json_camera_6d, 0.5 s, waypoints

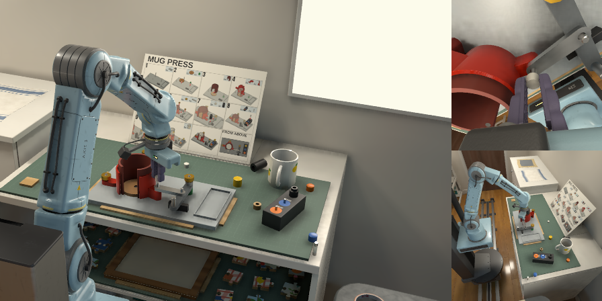R -188 63 1599, -6 89 46, 69 37 -62, 15. Base. Camera 1762, 5 -89 -46
{"arm": {"position": [-0.188, 0.063, 1.599], "rotation": [0.722, -0.282, 0.632, 0.690, 0.369, -0.623], "gripper": 0.015}, "base": [0.000, 0.000, 0.000]}

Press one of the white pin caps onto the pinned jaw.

{"arm": {"position": [-0.189, 0.068, 1.599], "rotation": [0.722, -0.283, 0.631, 0.689, 0.370, -0.623], "gripper": 0.000}, "base": [0.000, 0.000, 0.000]}
